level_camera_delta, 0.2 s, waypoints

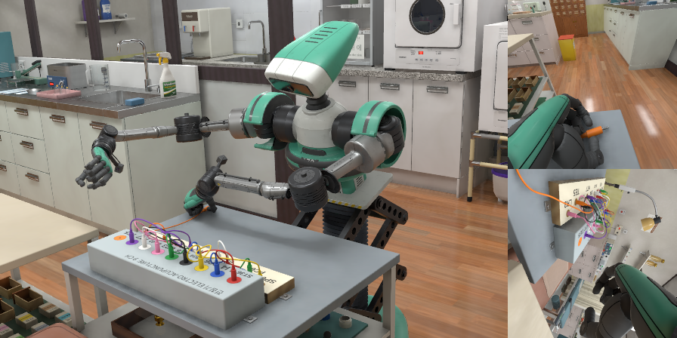R -514 501 1607, -60 43 -68, 75 1 -66, 12, tips 17 27 107, 18 66 107, 6 43 74, -10 40 66, -22 39 59. L -194 677 1841, 24 85 47, 88 1 -47, 9, tips 17 -30 106, 18 -64 108, 6 -44 74, -10 -41 66, -22 -39 60. Base. Camera 676, -1 28 96, 100 5 0

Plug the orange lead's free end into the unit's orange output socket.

R500500500500500500499t500500500i500501500m500500500r500500500l501500499 L500505500500500500501t500499501i500500500m500500500r500500500l500500500
